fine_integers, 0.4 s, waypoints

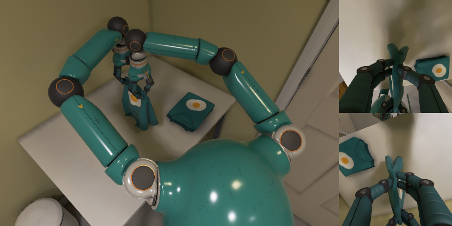R 451 157 1049, 0 0 -100, -34 94 0, 2, tips 0 -9 143, 12 9 145, -12 10 145. L 559 202 1047, 0 0 -100, 35 -94 0, 1, tips 0 8 143, 12 -10 145, -12 -10 145. Base. Camera -184 227 1646, 64 -19 -75, -27 -96 1
45131,15696,104897,5479,-30889,-16,173,0,-934,14291,1151,932,14487,-1151,965,14471,55895,20227,104718,-30902,-5619,-44,130,0,844,14308,1152,-992,14486,-1152,-999,14481,0,0,0

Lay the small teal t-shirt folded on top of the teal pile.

45147,15707,104891,5471,-30888,1,0,0,951,13279,1151,-551,13816,-1152,-491,13835,55918,20239,104717,-30911,-5620,-63,0,0,-1026,13281,1152,496,13829,-1151,480,13787,-591,101,-1891
